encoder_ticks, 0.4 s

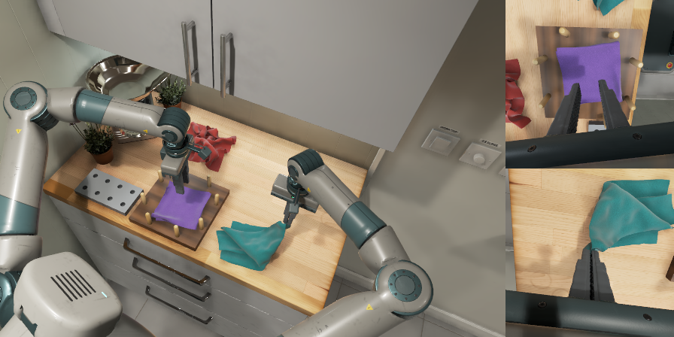R joints 114 42 -104 103 -72 87 -122, 592 -228 126, 0 2 -100, 0 100 2, 2. L joints 117 29 -102 107 -67 85 -5, 545 101 149, 0 0 -100, -98 -18 0, 30. Torso joints 652. Base. Camera 17 -306 1092, 57 20 -79, 41 -91 6
3341,2529,868,3219,1227,3042,665,2,3379,2375,885,3264,1282,3013,1991,30,652,0,0,2048

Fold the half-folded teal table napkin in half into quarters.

3311,2601,850,3232,1202,3004,605,4,3379,2374,885,3264,1281,3013,1991,30,652,0,0,2048
